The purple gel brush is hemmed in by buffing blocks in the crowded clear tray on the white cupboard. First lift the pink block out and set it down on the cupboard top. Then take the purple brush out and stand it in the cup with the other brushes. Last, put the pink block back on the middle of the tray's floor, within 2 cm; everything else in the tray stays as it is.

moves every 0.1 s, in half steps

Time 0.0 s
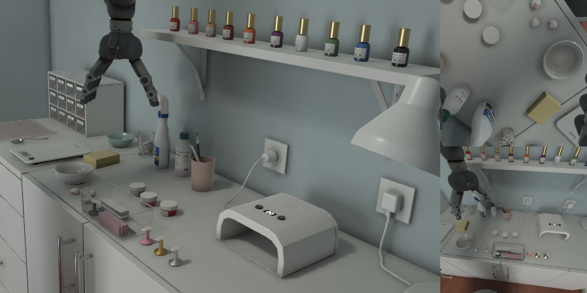C517 R438572589500600500400500507152t500408676i530590678m500590678r470590678e378449531

hold
Ri500503499r500503499
Ri500513494r500513494
Ri500520490r500520490
Ri500527483r500527483
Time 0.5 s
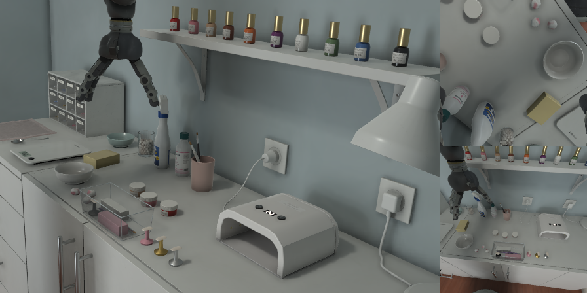C517 R438572589500600500400500507152t500408676i530606671m500590678r470606671e378449531

Ri500521485r500521485
Ri500513489r500513489
Ri500507494r500507494
hold
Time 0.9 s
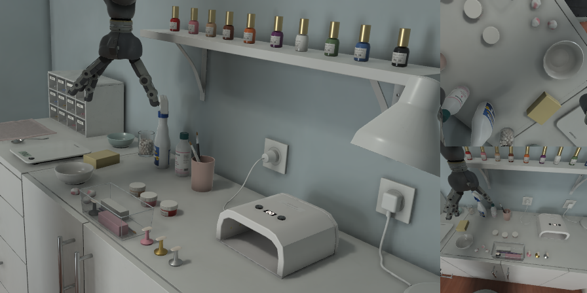C517 R438572589500600500400500507152t500407676i530624657m500590678r470624657e378449531

Rt500501500m500499500
R500502496500506500500t500509500m500491500
R500504490500518500500t500512500m500488500
R502510480500536500500t500511499m500489499
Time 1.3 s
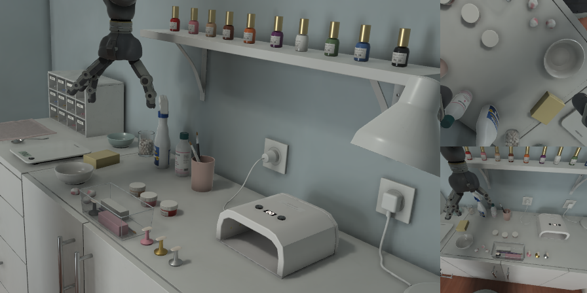C517 R438573587500600500401500517139t500417677i530625657m500579679r470625657e377449531

R505516468500554500500t500509499m500490499
R505518460500568500500t500507500m500489500
R505518458502572500500t500507500m500488500
R505520456502574500500t500507500m500489500
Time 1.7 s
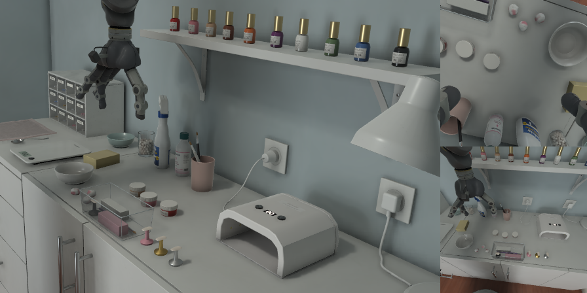C517 R439577579500600501422499563116t500426676i530625657m500566678r470625657e376448531

R507522456500574502500t500507500m500495500
R505522456500574502500t500508500m500497500
R505522458500574500500t500508499
R505520456500574500500t500500501i500499501m500492500r500499501
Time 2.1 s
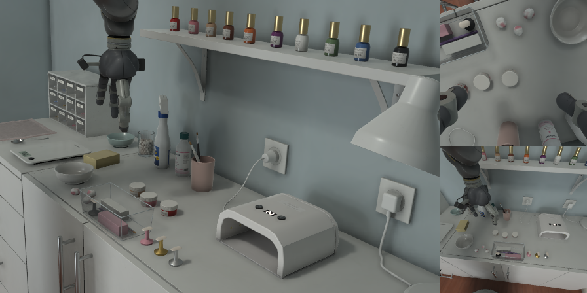C517 R440582569500600501470499595103t500435676i530625657m500561678r470625657e375448531

R505520456500576500500t500507501i500494505m500480500r500494505
R505520456502574500500t500503500i500500501m500501500r500500501
R505520458502574498500
R505520456502574498500
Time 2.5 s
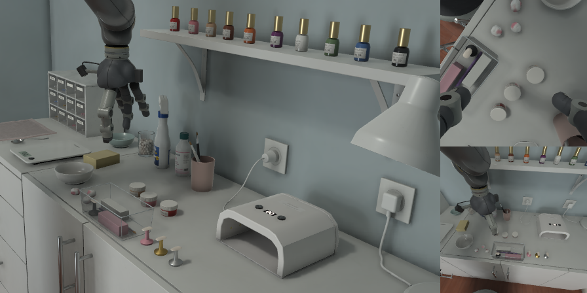C517 R441586559501600502527497596098t500437676i530623658m500558678r470623658e375448532

R505522456502574500500
R505522456502574500500i500501499r500501499
R505520456500574498500
R505520458500574498500
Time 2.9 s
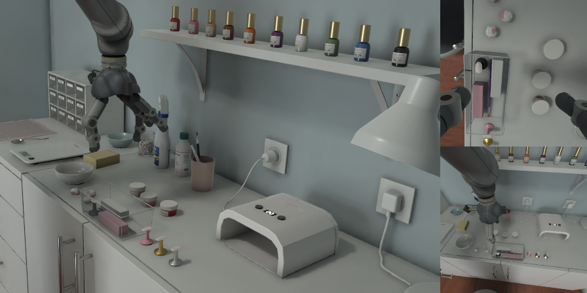C517 R443591550503600502575496566100t500437676i530624657m500560678r470624657e375448534

R503520458502574498500
R505522456500574498500
R505522458500574498500
R505520460500574496500
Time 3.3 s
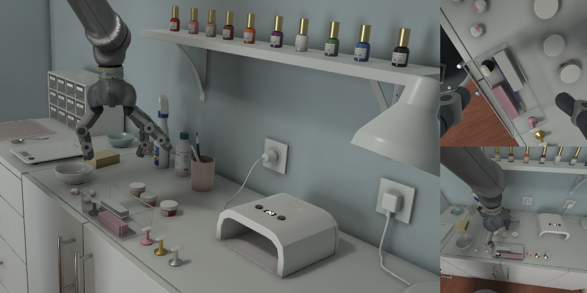C517 R444596540505600501599494514100t500437676i530625657m500560678r470624657e376450537

R505520458498574496500
R505520456498574496500
R505522458498574496500
R505520460498572496500
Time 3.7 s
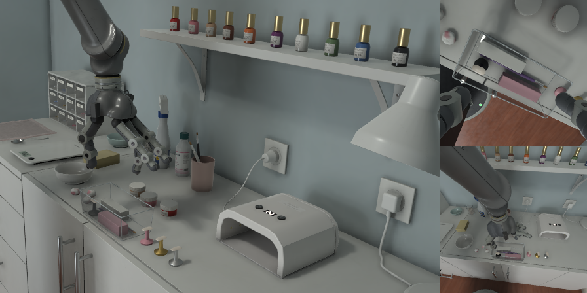C517 R445600531507600496590492458100t500437676i530625657m500560678r470625657e378454543

R505520460498570496500
R505516468500556496500
R505510478500538498500
R502506488498520500500
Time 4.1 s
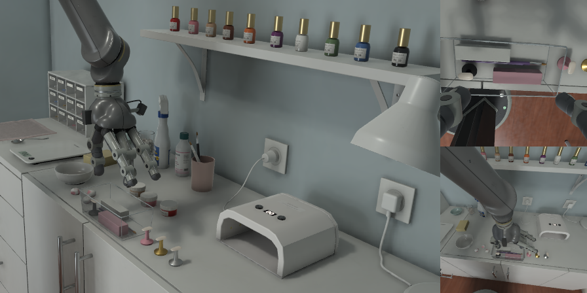C517 R446603524507600493568490427100t500437676i530625657m500560678r470625657e380459548

hold
R498500500500500500500
hold
hold
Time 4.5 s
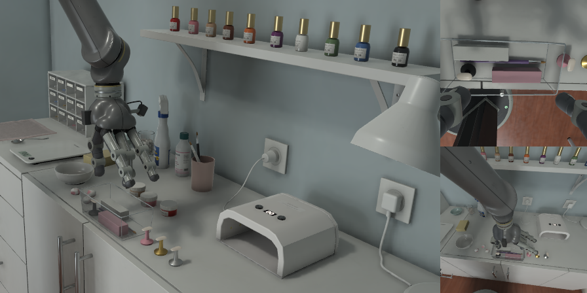C517 R446603524507599493567490426100t500437676i530625657m500560678r470625657e380459548

hold
R504506498496500498500
R508512490494500496500
R512524480490500496500
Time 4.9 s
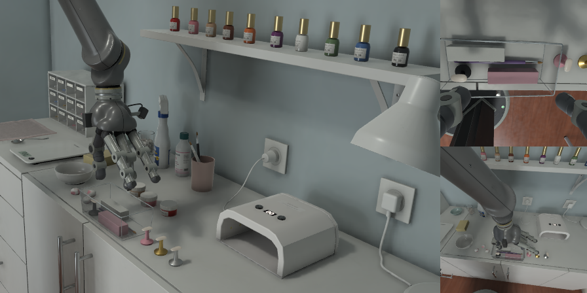C517 R447605523508599489567486427100t500437676i530625657m500560678r470625657e381461550

R517532472484502494500
R521540469480502492500
R523542471480500492500
R521538471482500492500
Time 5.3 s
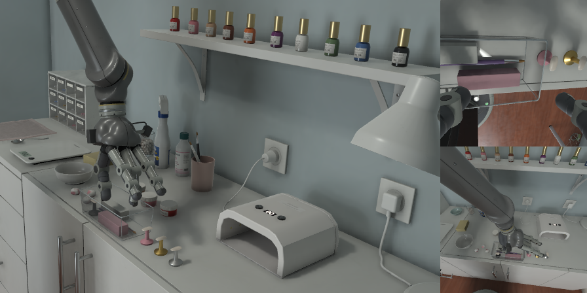C517 R452614516513596476565473429100t500437676i530625657m500560678r470625657e385471558

R517534474486502494500
R510526486492500496500
R504518496496500498500
R498510500
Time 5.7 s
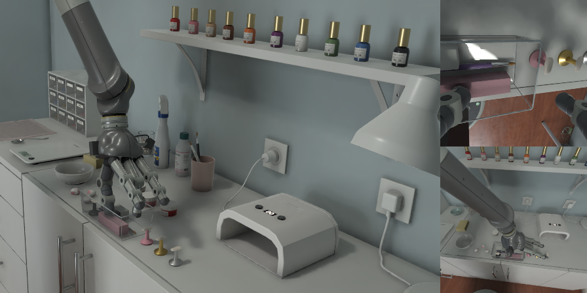C517 R454619513515594470564468430100t500437676i530625657m500560678r470625657e387478563

R496504506500504500500
R494502510500506500500
R494502514500508500500
R494502516502508500500
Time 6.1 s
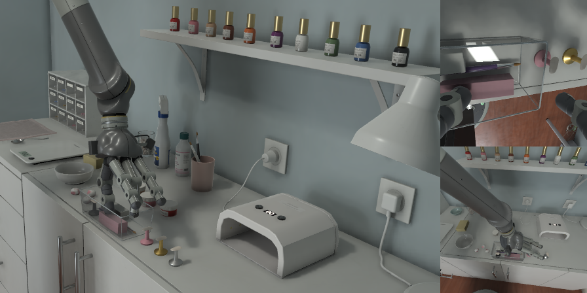C517 R452620515513594470561468427099t500438676i530625657m500560678r470625657e386480565

R494502514502508502500t500499499
R496500508
R498500506500504500500
R500496504t500498500
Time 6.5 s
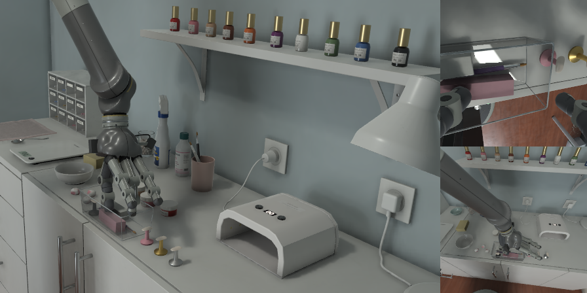C517 R451620517512595470558469424099t500438675i530625657m500560678r470625657e385480567

R500492502
R498492506502500504500
R494492512504504510500
R489498522508508518500t500501500
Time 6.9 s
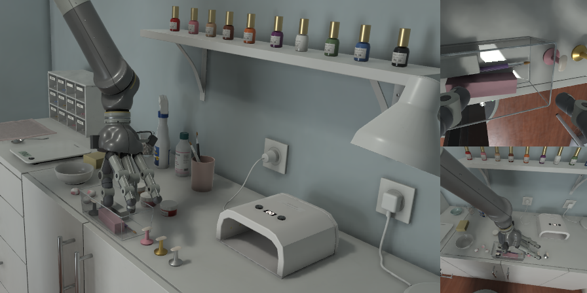C517 R450618519506596472558474423100t500437676i530625657m500560678r470625657e384480567

R485506532511508526500
R487512528513508528500
R490518520515508528500
R494518510513506522500
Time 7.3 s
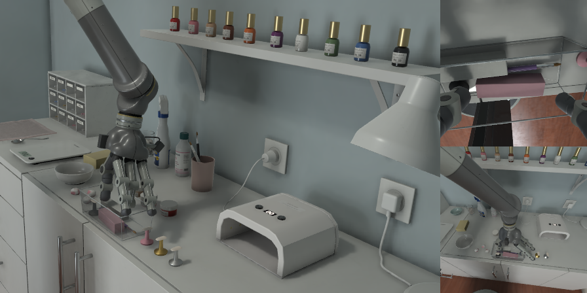C517 R447621525485597482556493418100t500437676i530625657m500560678r470625657e391483562

R500514502512502516500
R500508500
hold
R498500500502500500500
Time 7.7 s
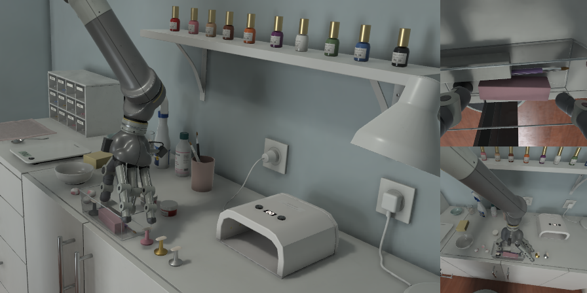C517 R447622525480597486556500417100t500437676i530625657m500560678r470625657e396485558

hold
hold
R500504500
R500506500
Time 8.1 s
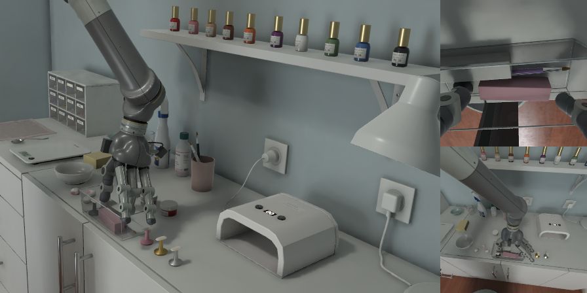C517 R447623525480597487556500417100t500437676i530625657m500560678r470625657e396485558

R498512498498500500500
R498518496498500498500
R498522496498500498500
R496520496498500498500t500504500m500496500
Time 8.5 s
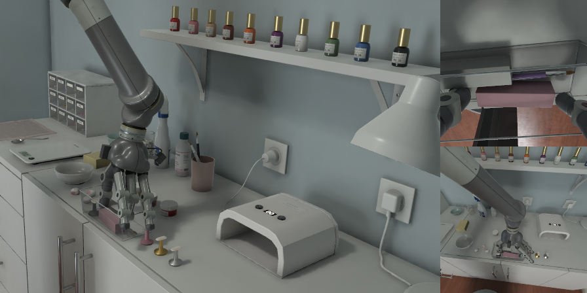C517 R447627524481597485556498417100t500437676i530625657m500560678r470625657e397487559

R498514498t500505500m500495500
R498508498m500495500
hold
R500502500t500502500
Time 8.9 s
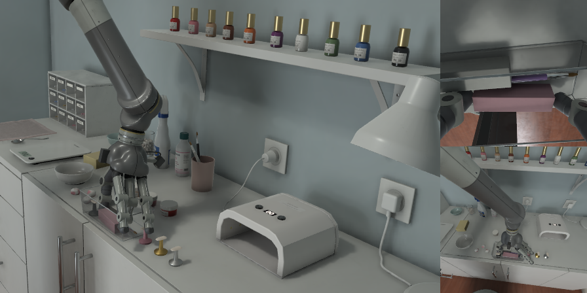C517 R446629524481597485556498417092t500441675i530625657m500556678r470625657e398488559

Rt500500501i500498502m500496500r500498502
R500500500498500500500i500496504r500496504
Rt500501500i500494505m500496500r500494505
Ri500494505m500496500r500494505
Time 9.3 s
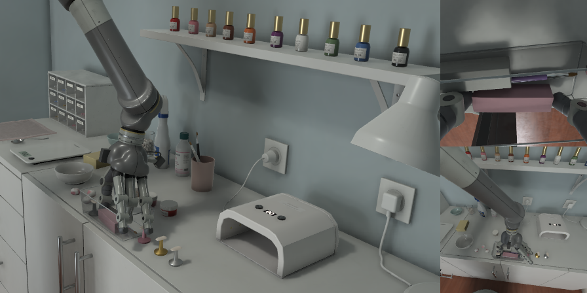C517 R447629524481597484556497417091t500441676i530620661m500555678r470620661e397489560

hold
Rt500502500i500497502r500497502
Rm500496500
Ri500498501
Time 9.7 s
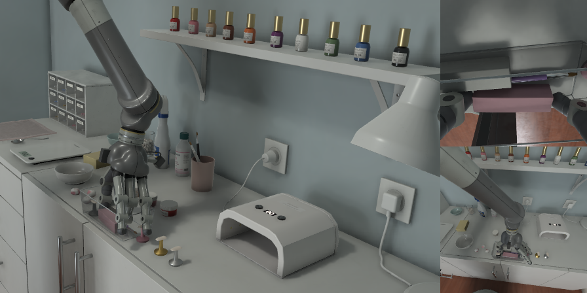C517 R447629524481597484556497417090t500441676i530616664m500554678r470616664e397489560

R500496500i500499501
R500490502
R502480504
R506470504500498500500
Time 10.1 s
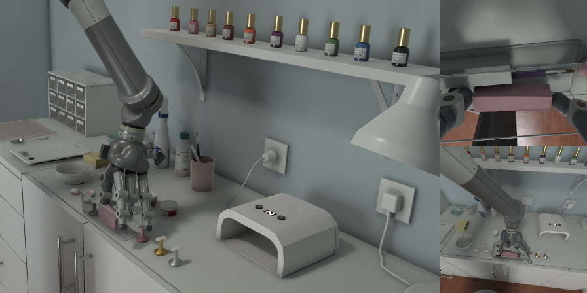C517 R447625524481597484556497417090t500441676i530616664m500554678r470616664e397487560

R510458506502496500500
R512450508502494502500
R514444508502492502500
R514442508502490502500
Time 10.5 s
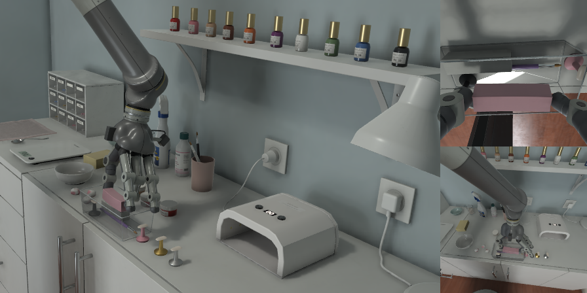C517 R450614526482597485561499421090t500441676i530615664m500554678r470616664e394481558

R512454508502492502500
R508472506
R504488502500498502500
hold
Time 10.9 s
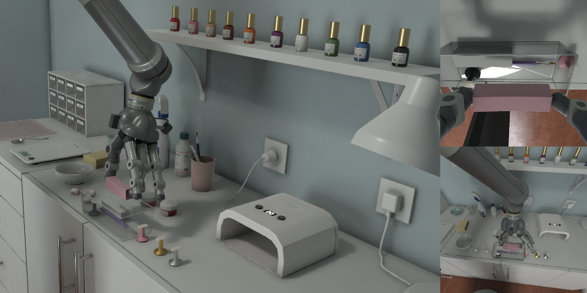C517 R451609527481597485563500423090t500441676i530615664m500554678r470616664e392477557

hold
hold
R510500510500498500500
R525500523500494498500
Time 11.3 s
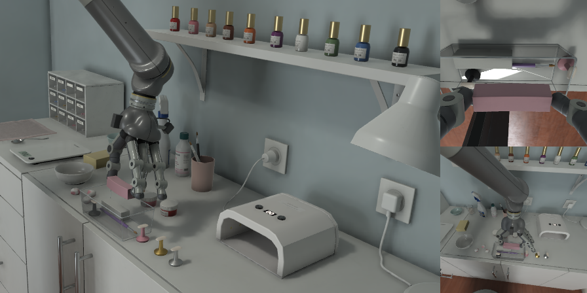C517 R453609528481597484564500423090t500441676i530615664m500554678r470616664e392478557

R547502539500488498500
R563502556500484496500
R572504564500482496500
R574506566502480496500
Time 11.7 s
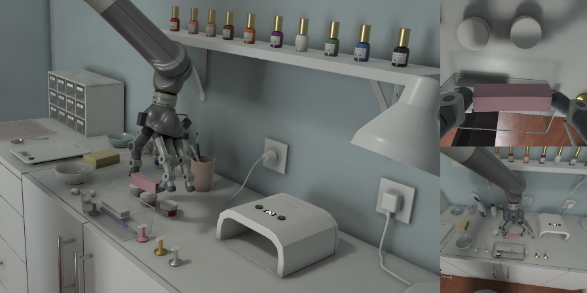C517 R467609540486597482573498432090t500441676i530615664m500554678r470616664e395485559

R567518556502482496500
R555534545502486496500
R539556531
R526570517500498498500
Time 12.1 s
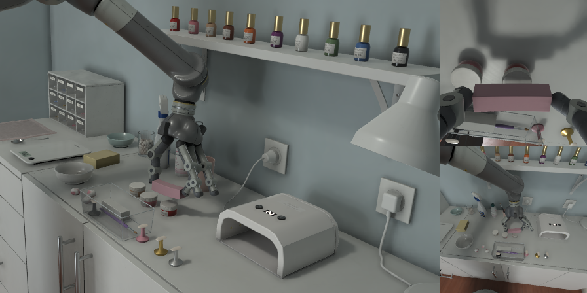C517 R478619549488598482579498438090t500441676i530615664m500554678r470616664e401497560

R514570506
R508556504
R502538502t500501500i500502498m500499500r500502499
R494540496t500498501i500506495m500504500r500506496
